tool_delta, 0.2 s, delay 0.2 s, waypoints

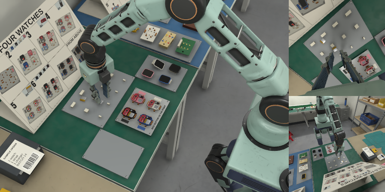R -150 1058 745, 0 100 0, 76 0 65, 27. Base. Camera 1114, 0 82 57, 100 0 0

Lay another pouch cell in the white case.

R512496512501500464500 B499500500
